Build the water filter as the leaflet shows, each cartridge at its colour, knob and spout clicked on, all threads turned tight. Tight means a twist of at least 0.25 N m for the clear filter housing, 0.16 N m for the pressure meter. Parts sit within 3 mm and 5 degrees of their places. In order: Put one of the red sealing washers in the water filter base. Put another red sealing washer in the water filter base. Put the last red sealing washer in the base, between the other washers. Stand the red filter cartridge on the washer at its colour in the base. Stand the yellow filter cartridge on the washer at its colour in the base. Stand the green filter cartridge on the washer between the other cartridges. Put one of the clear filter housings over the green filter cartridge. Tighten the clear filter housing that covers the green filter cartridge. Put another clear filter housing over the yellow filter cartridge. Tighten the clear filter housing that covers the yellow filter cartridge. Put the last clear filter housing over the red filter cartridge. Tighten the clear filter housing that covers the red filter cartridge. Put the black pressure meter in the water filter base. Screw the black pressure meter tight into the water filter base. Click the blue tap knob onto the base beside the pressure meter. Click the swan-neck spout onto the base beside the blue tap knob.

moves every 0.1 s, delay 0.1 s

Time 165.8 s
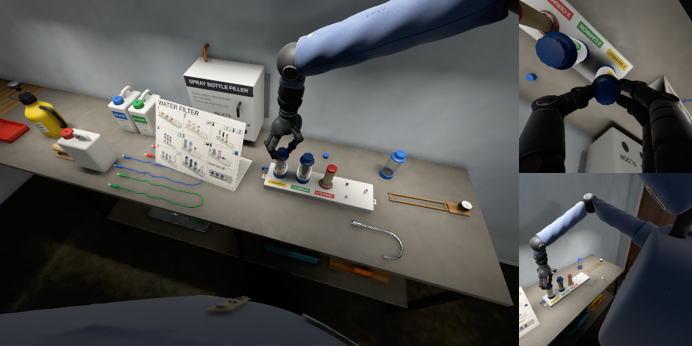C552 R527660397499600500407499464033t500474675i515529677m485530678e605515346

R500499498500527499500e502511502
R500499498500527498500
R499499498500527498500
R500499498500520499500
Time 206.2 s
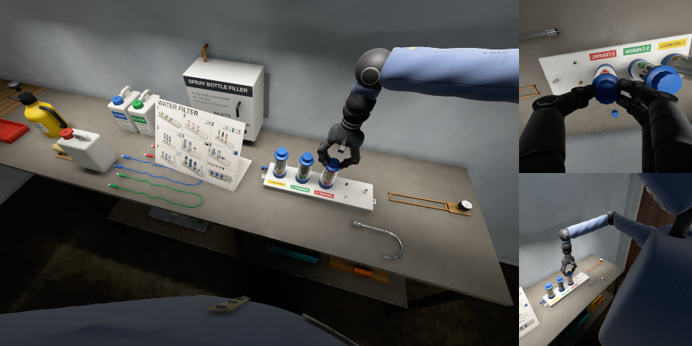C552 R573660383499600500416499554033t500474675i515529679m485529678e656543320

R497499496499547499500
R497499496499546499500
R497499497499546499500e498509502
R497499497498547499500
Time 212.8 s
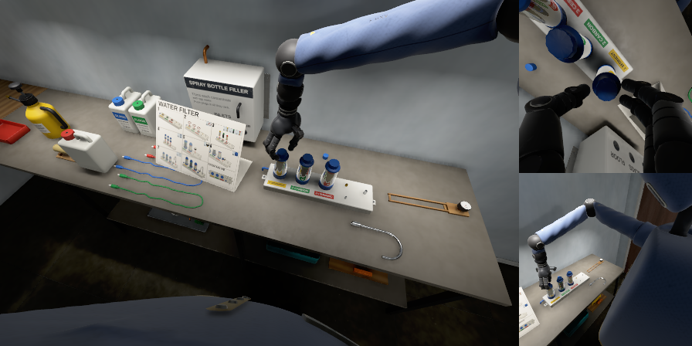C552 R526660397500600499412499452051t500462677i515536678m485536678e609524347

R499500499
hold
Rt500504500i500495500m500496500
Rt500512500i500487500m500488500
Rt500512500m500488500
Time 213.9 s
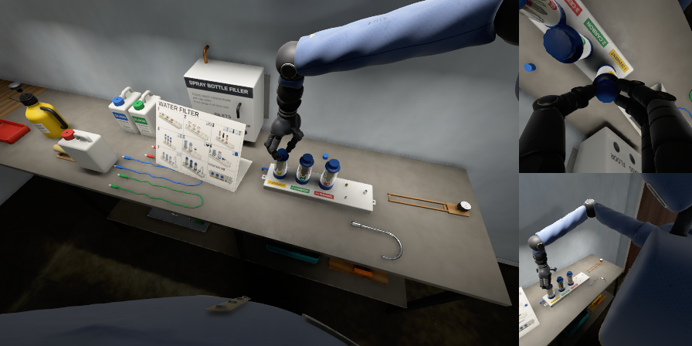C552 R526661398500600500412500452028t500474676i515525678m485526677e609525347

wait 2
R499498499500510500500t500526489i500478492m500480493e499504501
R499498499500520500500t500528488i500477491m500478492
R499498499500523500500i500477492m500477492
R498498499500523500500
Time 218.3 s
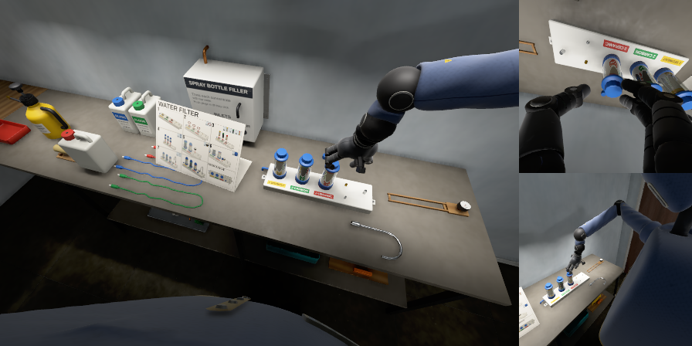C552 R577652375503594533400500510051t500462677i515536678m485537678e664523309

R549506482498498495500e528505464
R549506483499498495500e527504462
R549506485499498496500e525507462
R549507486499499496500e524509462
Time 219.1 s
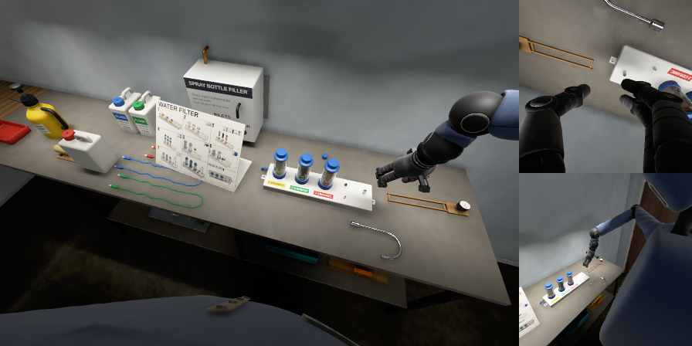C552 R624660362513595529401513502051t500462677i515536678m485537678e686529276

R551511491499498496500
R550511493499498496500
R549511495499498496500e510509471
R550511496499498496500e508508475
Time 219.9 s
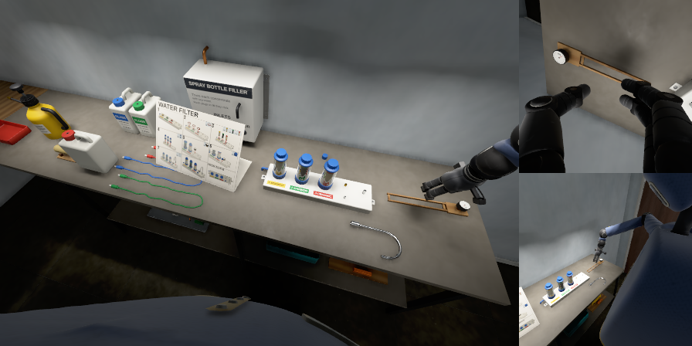C552 R667671358519595526402521495051t500462677i515536678m485537678e696543249

R549511499490498505500
R549510500488498508500e496502517
R549510500487498510500e494501525
R549511499488498509500e492505531
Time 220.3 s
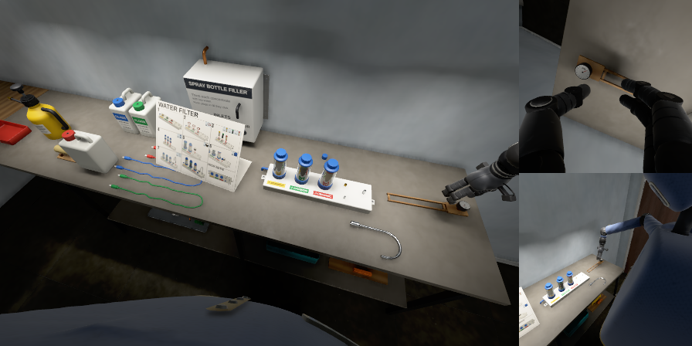C552 R692678358509599510401510488051t500462677i515536678m485537678e696544251

R537515499493498506500e492507528
R525517499497499503500
R512511498
hold
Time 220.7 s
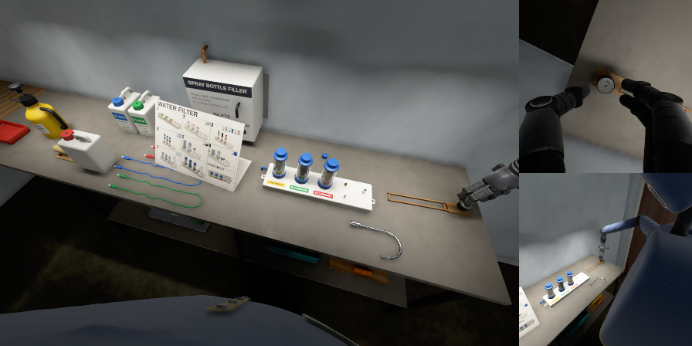C552 R707685357499600500401499485051t500462677i515536678m485537678e693545260

R498497499500500499500
hold
hold
R499499500
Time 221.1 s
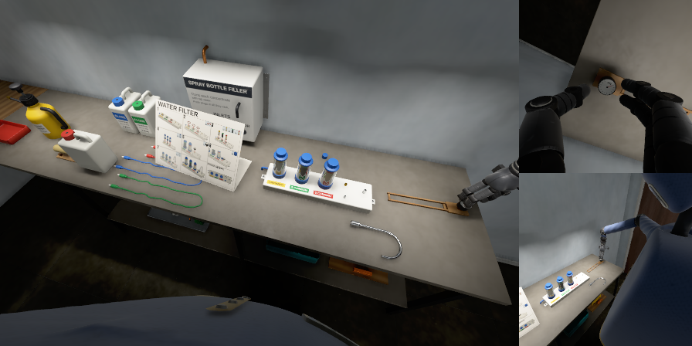C552 R707685357500600500401500485051t500462677i515536678m485537678e693546261

hold
hold
hold
R497506501
R497515503
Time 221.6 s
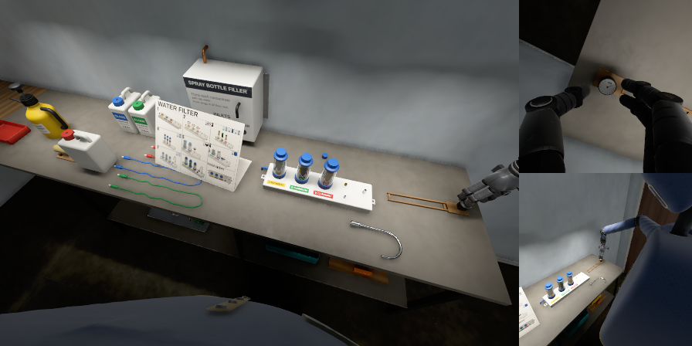C552 R707685357500600500401500485051t500462677i515536678m485537678e693546261

R497519503
R498518501
R499514499
R499509499
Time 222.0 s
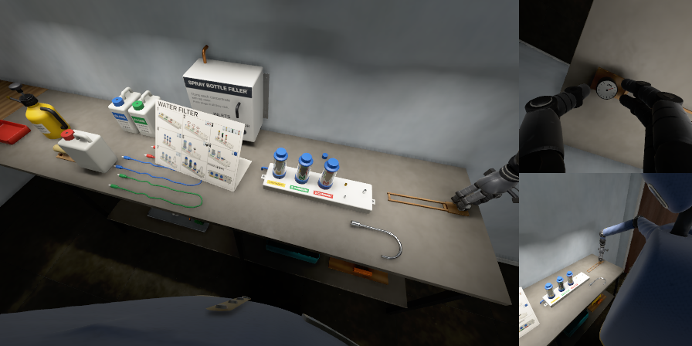C552 R706693358500600500401500485051t500462677i515536678m485537678e692550264

R498503500
hold
hold
Rt500504500i500495500m500495500
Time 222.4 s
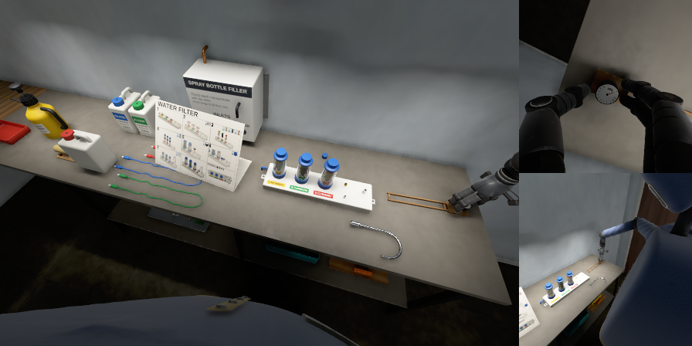C552 R706696358500600500401500485051t500462677i515536678m485537678e691552265

Rt500512500i500487500m500487500
Rt500512500
Rt500503499i500497499m500497499
Rt500506498i500495498m500496498
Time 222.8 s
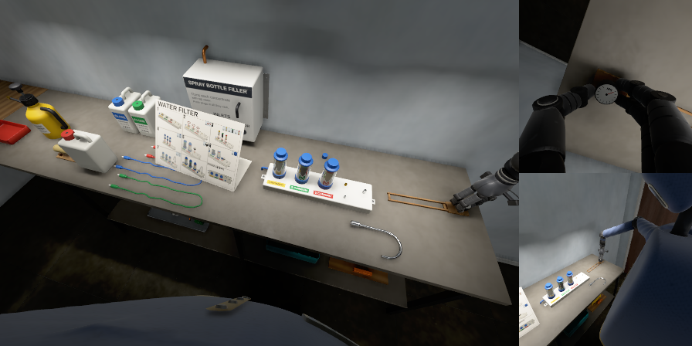C552 R706696358500600500401500485032t500472677i515526679m485527679e691552265

Rt500511496i500492497m500493497
Rt500512497i500491498m500491498
hold
Ri500491497
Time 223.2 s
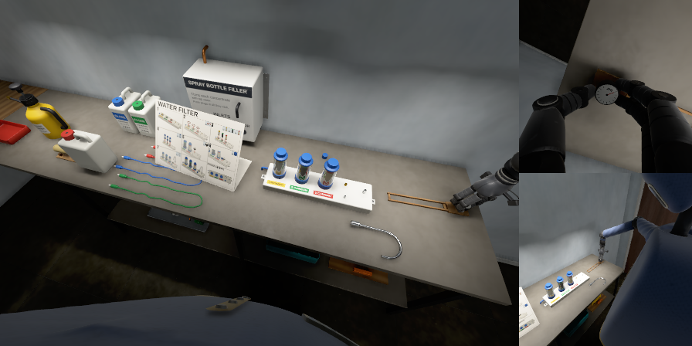C552 R706696358500600500401500485030t500473676i515526678m485526678e691552265

hold
hold
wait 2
R499497499
hold
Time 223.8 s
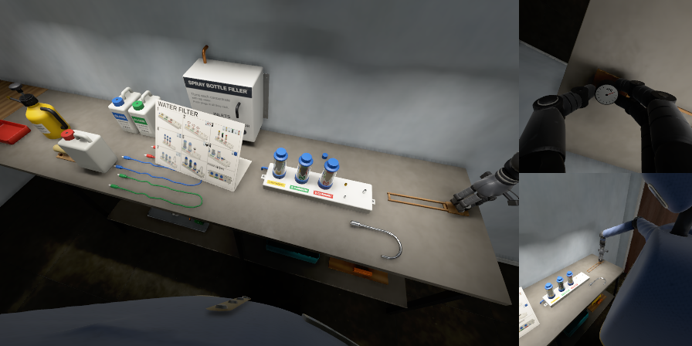C552 R706696358500600500401500485030t500473676i515526678m485526678e691552265

hold
hold
R495485500500497500500
R489474501500494499500
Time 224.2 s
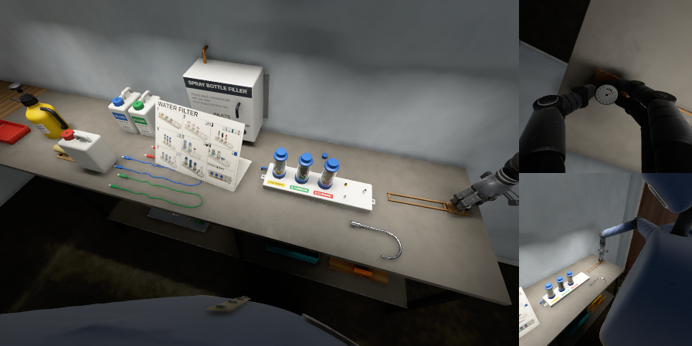C552 R706695358500600500401500485030t500473676i515526678m485526678e691552265

R480476504501490498500
R472485505502485497500e500491501
R470491505504483496500e500491499
R470494505505484495500e502500494
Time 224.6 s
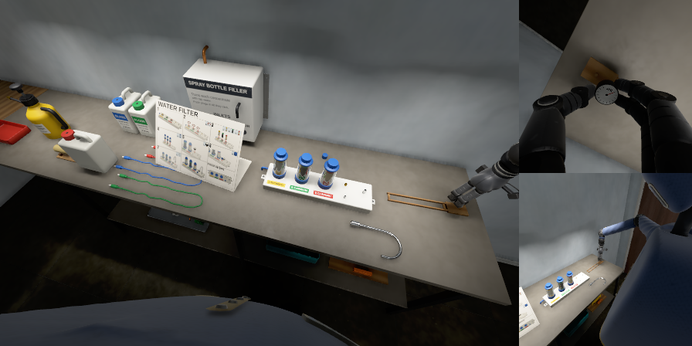C552 R699688360502600502405503470030t500473676i515526678m485526678e692547263

R471496504505484493500e504509489
R472496504506485492500
R472496504506485492500
R471495504506485492500
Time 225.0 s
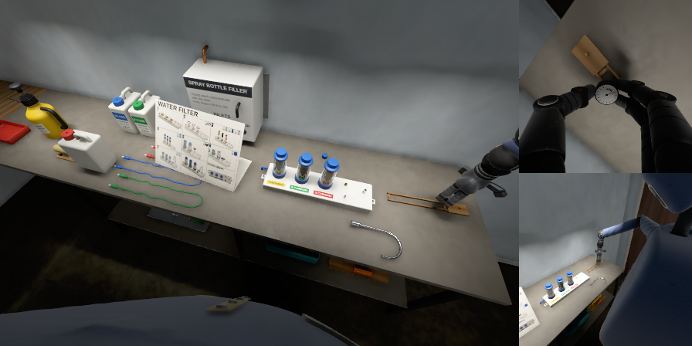C552 R685686363512598513417517447030t500473676i515526678m485526678e693547259

R470495504506485493500
R470495505505484493500
R470495505503484493500
R469495506502483494500e498498510
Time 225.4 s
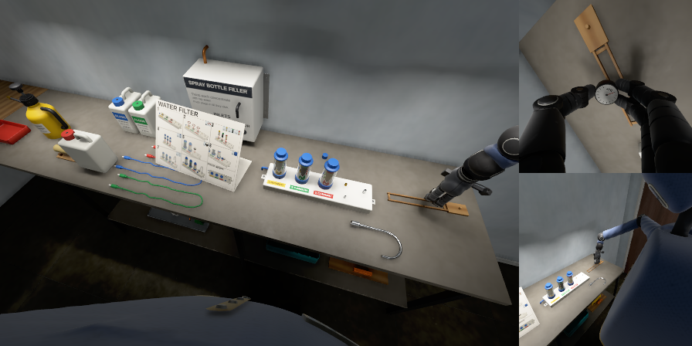C552 R673684365519595524435531430030t500473676i515526678m485526678e694547257

R467495506500482495500e496496512
R467494506498483496500e495497517
R467494506497483496500e494498518
R467494506498482497500e494495519
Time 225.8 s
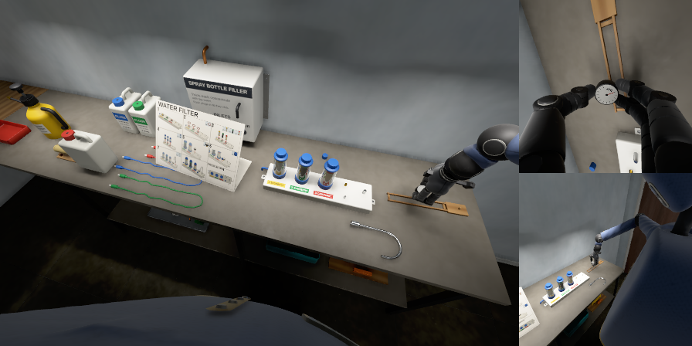C552 R659683368519594528458534416030t500473676i515526678m485526678e692545263

R467495506498482497500e494497518
R468495506497483497500e495507515
R467495506497483496500e495513513
R468495506498482496500e495507516
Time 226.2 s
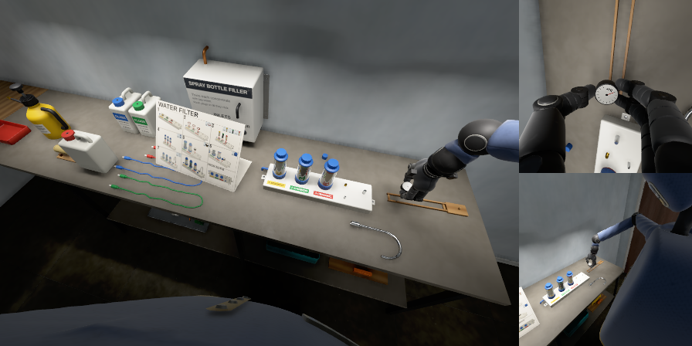C552 R645682371516594529484532407030t500473676i515526678m485526678e690544271

R467494507498482497500
R467494507498482496500
R468495506497483496500
R467494506497483497500
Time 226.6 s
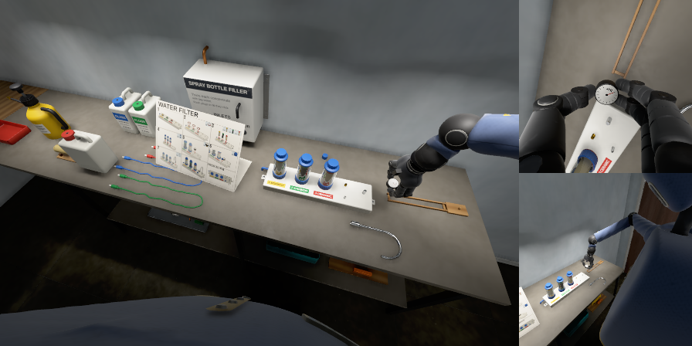C552 R632680374514594530512529405030t500473676i515526678m485526678e686545278

R468494506495483498500e487494524
R470494506493483499500e485492526
R470494507492484500500e484492526
R471495507491485501500
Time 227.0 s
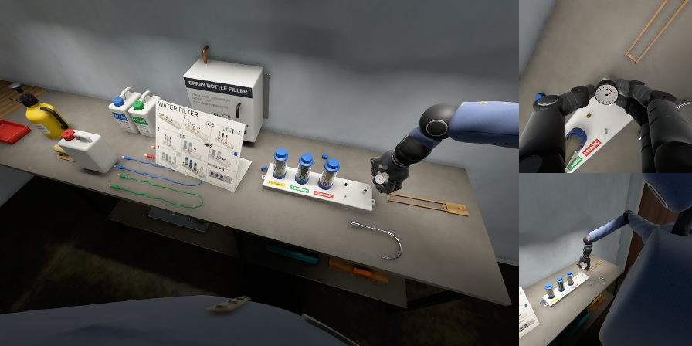C552 R618678377509596525537520409030t500473676i515526678m485526678e680542289

R473495507491485501500
R473494506490484501500
R472494506490484501500
R471496507491485501500
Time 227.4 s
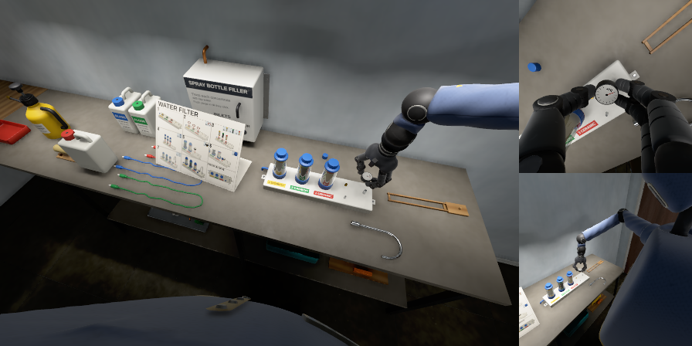C552 R608677379504599514555510417030t500473676i515526678m485526678e672538301

R472502507492485501500
R474509506493485501500e475502528
R482518503495490501500e480509522
R491522501497495500500
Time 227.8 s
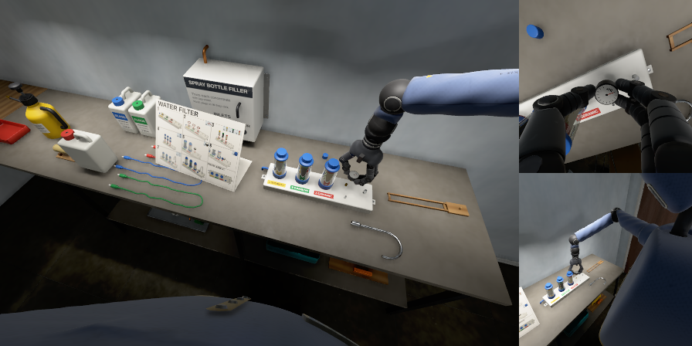C552 R595679382500600501574501433030t500473676i515526678m485526678e662537313

R497515500
hold
R499498499
hold
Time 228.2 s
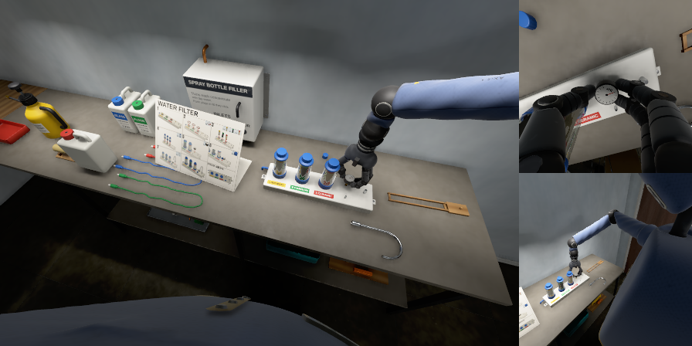C552 R594685382500600499576499435030t500473676i515526678m485526678e659541317

hold
hold
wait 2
Rt500511496i500492498
hold
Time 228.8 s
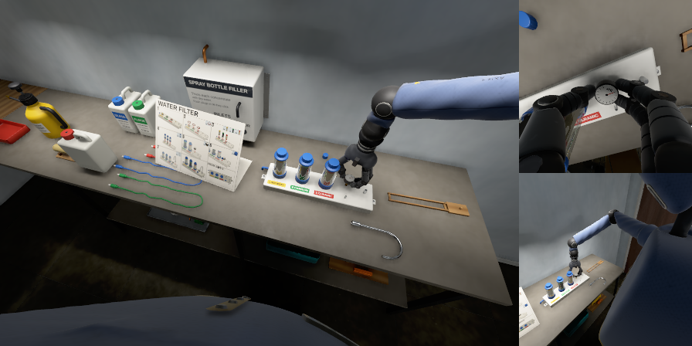C552 R594684382500600500576500434030t500473676i515526678m485526678e659541317

R499502500501500499500
R499506500502500498500
R499507499
R499506499
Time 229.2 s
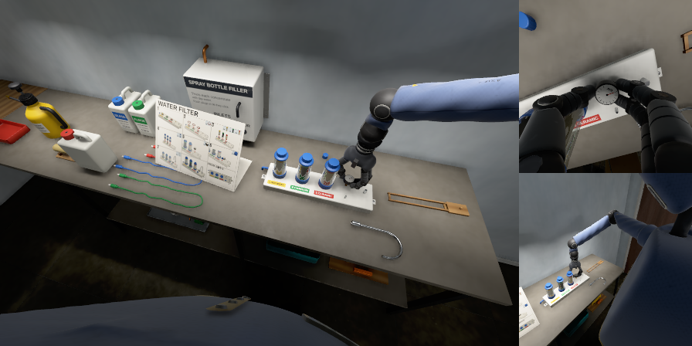C552 R594686383501600501576500434030t500474676i515526678m485526678e659542317

R499506499500500501500
R500505499499502502500
R501500500499519501500
R501499500500539500500
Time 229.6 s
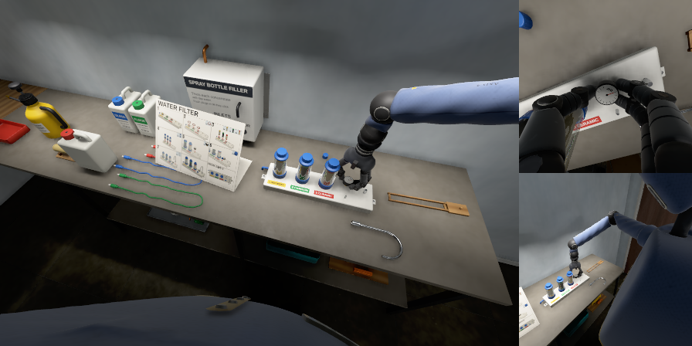C552 R594688383500600500572500431030t500473676i515526678m485526678e659543317

R501499500500549500500
R501499499500550500500
R501499499500550500500e506514493
R501499498501550500500
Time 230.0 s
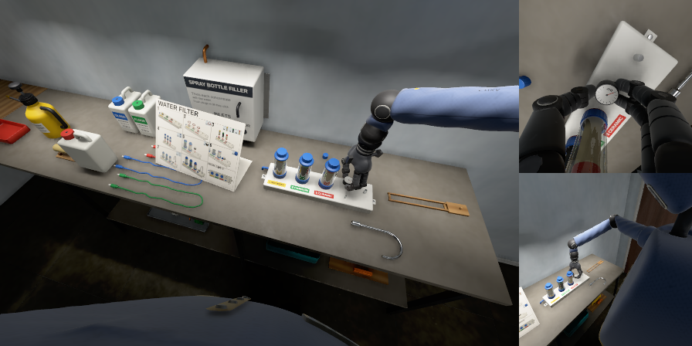C552 R595688383500600500510500400030t500473676i515526678m485526678e661551315

R501500498501548500500
R501499498500548500500e504515495
R501499498500546500500t500509497i500494498m500493498
R500499498500530499500t500503499i500498499m500497499
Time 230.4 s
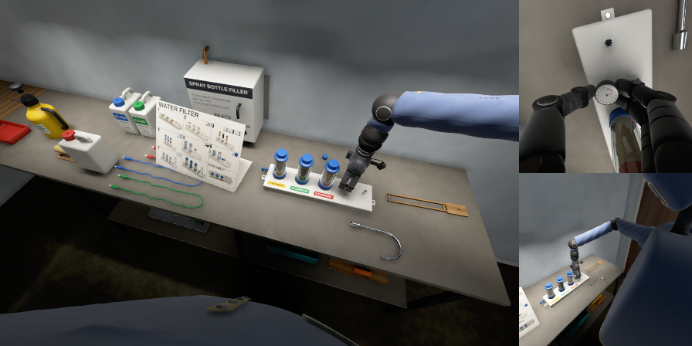C552 R595689383499600500441500419030t500473676i515526678m485526678e664557312

R500499498500512499500t500499500i500501500m500501500
Rt500498500i500502500m500502500
R500499498500500500500t500497500i500503500m500503500
Rt500497500i500504500m500503500
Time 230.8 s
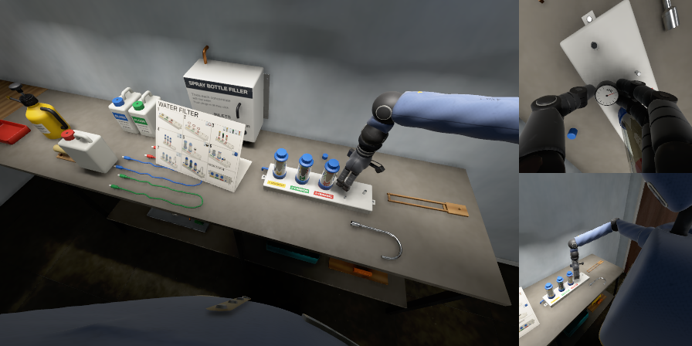C552 R595689382500600500427500432033t500472676i515527678m485528678e664559311

Ri500503500
hold
Rt500499500i500501500m500501500
Rt500498500i500501500m500501500
R499499500500498500500
R499499500500482500500
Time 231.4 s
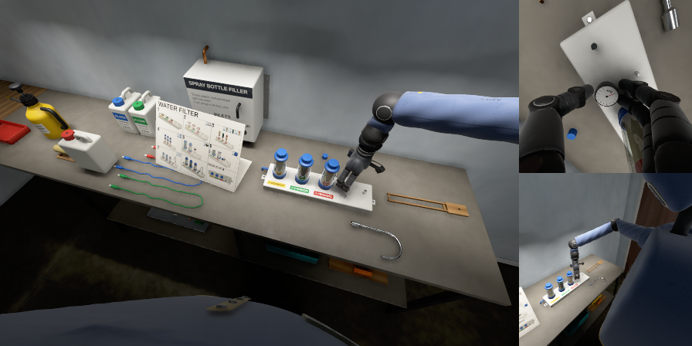C552 R595689382500600500427500432040t500468676i515531678m485531678e664559311

R498498500500463500500e497489504
R498497501500454500500
R498497501500453499500
R498499500500452500500e495488506
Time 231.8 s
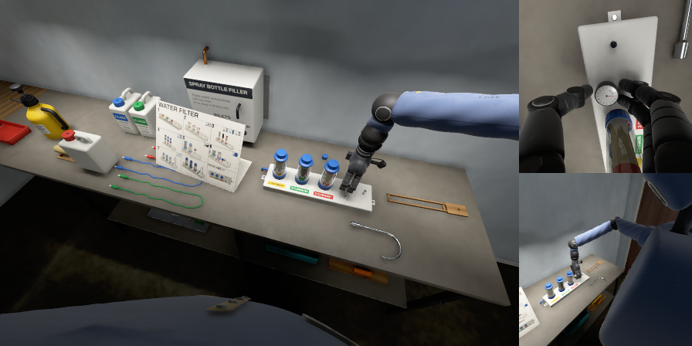C552 R595690383500600500465500406042t500467676i515531678m485532678e663556313

R498498500500451500500
R498497500500450500500t500504501i500496500m500495500
R498497500500450500500t500509500
R497498499500453500500t500504500i500496500m500495500e494486506
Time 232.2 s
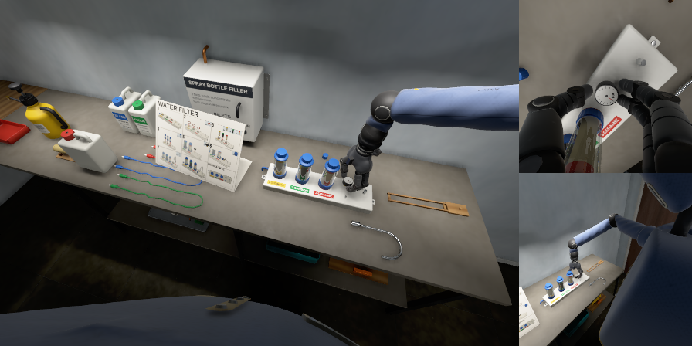C552 R595689383500600500538500408040t500468676i515531678m485531678e661548316

R498498499500470500500t500505500i500496500m500501500
R498499499500489500500t500499500i500496500m500501500
Rt500499500i500496500
R500499499500502500500t500504499i500498500m500495499
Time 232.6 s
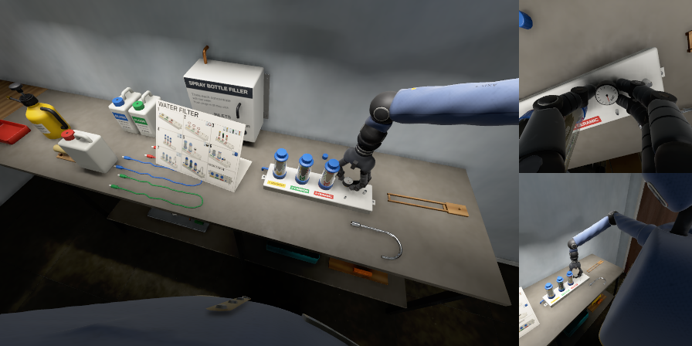C552 R594689383500600500575500434033t500472677i515527678m485529678e659544317

R500498499500519500500t500509498i500496499m500493499
R499498499500539500500t500507498i500498499m500495499
R500499499500548500500t500508498i500497499e506515495
R500499499500550500500t500508497i500496498m500494498
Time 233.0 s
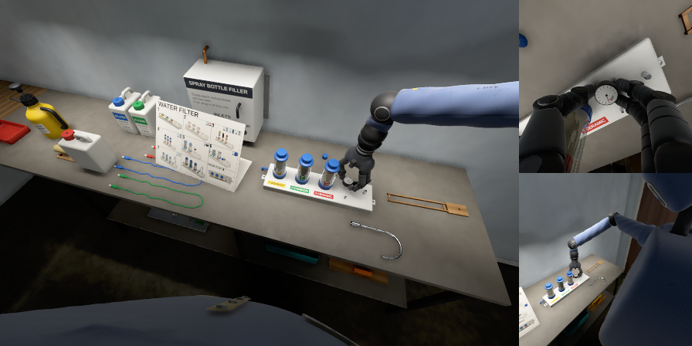C552 R595689383500600500561500421031t500472677i515525678m485527678e660548316

R500499498500549499500t500510497i500495498m500493498
R500499498500549499500t500511497i500494498m500492498
R500499498500548500500t500512496i500494498e505514494
R500498498500548500500m500491497
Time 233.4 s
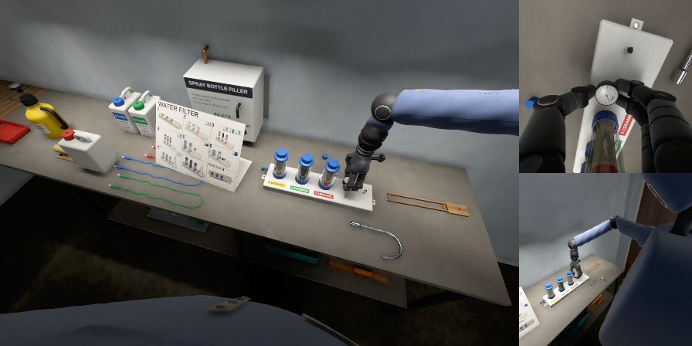C552 R595689383500600500481500402030t500473676i515525677m485527678e663554313

R500498498500546500500t500509497i500495499m500493498
R500499498500529500500t500503499i500498499m500497499
R499498499500510499500t500499500i500501500m500501500
R499498499500502499500t500498500i500502500m500502500
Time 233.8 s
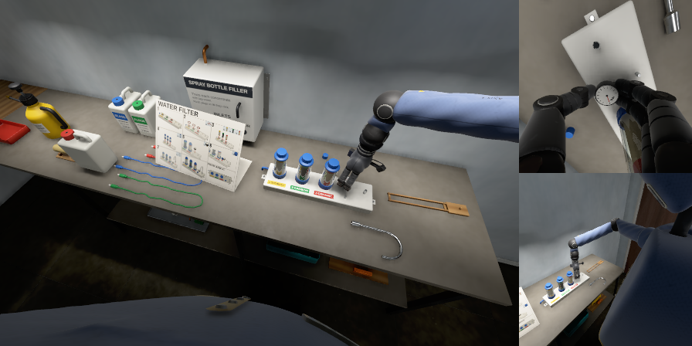C552 R595688382499600500430499429030t500473676i515525677m485527678e664559311

Rt500497500i500503500m500503500
Rt500496500i500504500m500504500
hold
Rt500497500m500501500
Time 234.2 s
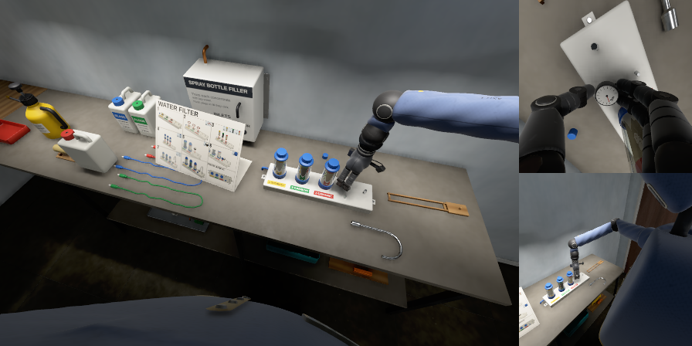C552 R595688382500600500427500432037t500469676i515528677m485531678e664559311

Ri500502500
hold
hold
R499499500500480500500e498493503
R498499500500459500500
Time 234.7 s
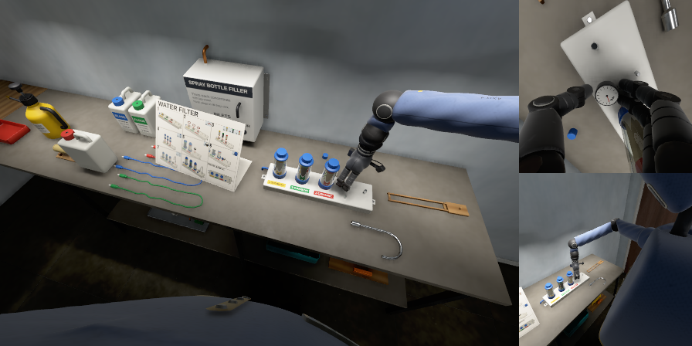C552 R595688382500600500430500429042t500467677i515531678m485532678e664558311

R498498501500452500500
R498498500500452500500
R498498500500452500500
R497498500500452500500e494486507
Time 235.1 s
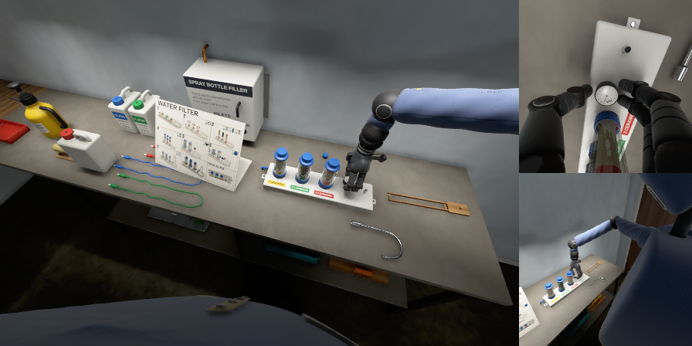C552 R595688383500600500494500400043t500466677i515531678m485532678e663553314

R497498500500451500500t500505500i500496501m500495500
R497498500500450500500e495485506
R498499499500453500500t500505500i500496500m500495500
R499498500501472500500t500505500i500494500m500495500
